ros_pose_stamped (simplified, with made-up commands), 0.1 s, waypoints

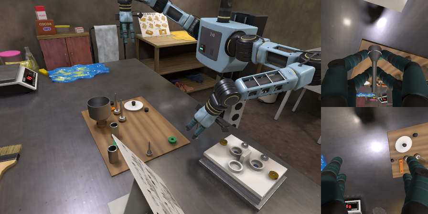R 525 -169 334, 0 0 -100, 0 100 0, 112, tips 19 -66 131, 19 66 131, -19 66 131, -19 -66 131. L 391 402 104, 23 -35 -91, 84 54 1, 18, tips 19 18 130, 19 -17 131, -19 -5 130, -19 5 130. Base. Camera 727 911 578, -30 -79 -53, -94 34 4
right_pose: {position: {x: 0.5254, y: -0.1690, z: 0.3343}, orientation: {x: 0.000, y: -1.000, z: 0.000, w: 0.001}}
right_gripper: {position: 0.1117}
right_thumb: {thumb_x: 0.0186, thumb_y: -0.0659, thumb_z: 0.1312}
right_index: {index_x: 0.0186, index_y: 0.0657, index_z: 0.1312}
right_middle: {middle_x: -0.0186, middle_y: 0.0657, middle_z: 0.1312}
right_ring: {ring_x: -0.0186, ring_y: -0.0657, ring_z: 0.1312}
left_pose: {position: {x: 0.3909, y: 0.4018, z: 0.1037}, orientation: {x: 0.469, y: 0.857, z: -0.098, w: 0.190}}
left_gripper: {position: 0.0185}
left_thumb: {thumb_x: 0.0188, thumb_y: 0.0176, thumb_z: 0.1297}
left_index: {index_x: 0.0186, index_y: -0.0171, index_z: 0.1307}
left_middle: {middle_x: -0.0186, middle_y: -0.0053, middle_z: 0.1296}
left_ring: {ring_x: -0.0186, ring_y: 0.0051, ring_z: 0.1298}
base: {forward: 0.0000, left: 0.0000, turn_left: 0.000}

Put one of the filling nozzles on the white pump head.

right_pose: {position: {x: 0.5254, y: -0.1691, z: 0.3341}, orientation: {x: 0.000, y: -1.000, z: 0.000, w: 0.001}}
left_pose: {position: {x: 0.3414, y: 0.4288, z: 0.1111}, orientation: {x: 0.576, y: 0.790, z: -0.122, w: 0.172}}
left_gripper: {position: 0.0046}
left_thumb: {thumb_x: 0.0188, thumb_y: 0.0039, thumb_z: 0.1241}
left_index: {index_x: 0.0186, index_y: 0.0068, index_z: 0.1197}
left_middle: {middle_x: -0.0186, middle_y: 0.0144, middle_z: 0.1178}
left_ring: {ring_x: -0.0186, ring_y: -0.0148, ring_z: 0.1179}
base: {forward: 0.0003, left: 0.0000, turn_left: 0.000}
